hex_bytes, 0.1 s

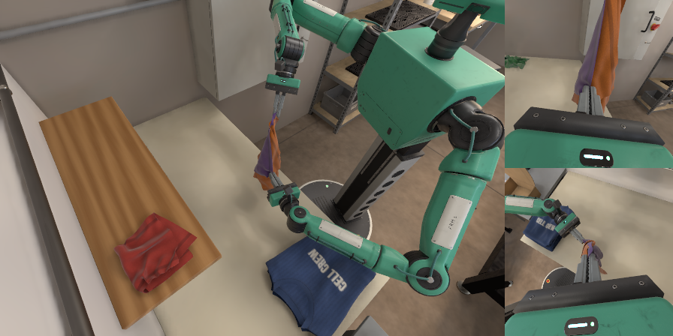R 115 563 647, -15 79 -60, -97 1 25, 3. L 120 769 516, -35 15 93, 94 1 35, 2. Base. Camera 1776, 4 81 58, 100 -5 0

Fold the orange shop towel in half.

8067F98027907FC892FEC7FF7FB7FA7FF81F7F4FFF800800800
